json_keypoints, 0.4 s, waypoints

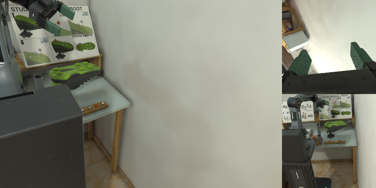R 321 -227 475, -54 -72 -44, 64 -69 34, 94. Base. Camera -420 -43 689, 64 -52 -57, -55 -83 14
{"arm": {"points": [385.0, -140.3, 527.7, 284.0, -187.4, 455.4, 357.2, -265.8, 494.1]}, "base": [0.0, 0.0, 0.000]}

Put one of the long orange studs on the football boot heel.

{"arm": {"points": [383.4, -141.0, 527.9, 282.4, -188.1, 455.5, 355.6, -266.5, 494.2]}, "base": [17.8, 1.0, 0.115]}
